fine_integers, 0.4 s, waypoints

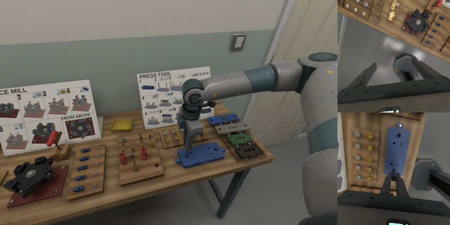R 502 -276 912, 0 0 -100, -99 14 0, 15. L 391 402 1125, -1 0 -100, 41 -91 0, 128. Base. Camera 134 -34 1420, 73 -31 -61, -39 -92 0
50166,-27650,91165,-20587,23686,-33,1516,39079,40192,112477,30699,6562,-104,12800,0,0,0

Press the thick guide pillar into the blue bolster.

49981,-27842,89858,-20760,23626,1,20,39090,40261,112444,30695,6561,-105,12800,13,15,2
